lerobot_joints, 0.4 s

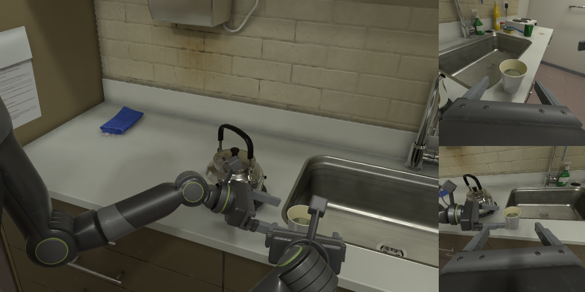R joints 26 1 94 49 -70 136, 627 -42 158, 52 75 -41, 82 -57 -1, 100. L joints 15 -8 92 15 -42 156, 657 97 88, 87 -31 -37, -34 -94 0, 100. Torso joints 832. Camera 255 -524 661, 34 81 -48, 93 -37 2
{"right_j1.pos": 25.5, "right_j2.pos": 0.8, "right_j3.pos": 93.7, "right_j4.pos": 49.0, "right_j5.pos": -69.9, "right_j6.pos": 135.7, "right_grip.pos": 91, "left_j1.pos": 15.3, "left_j2.pos": -7.9, "left_j3.pos": 92.1, "left_j4.pos": 15.1, "left_j5.pos": -41.6, "left_j6.pos": 156.5, "left_grip.pos": 91, "t1.pos": 832.1}

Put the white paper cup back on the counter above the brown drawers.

{"right_j1.pos": 25.5, "right_j2.pos": 0.7, "right_j3.pos": 93.7, "right_j4.pos": 49.0, "right_j5.pos": -69.9, "right_j6.pos": 135.7, "right_grip.pos": 91, "left_j1.pos": 20.2, "left_j2.pos": -7.4, "left_j3.pos": 83.0, "left_j4.pos": 15.8, "left_j5.pos": -36.9, "left_j6.pos": 156.6, "left_grip.pos": 91, "t1.pos": 832.1}
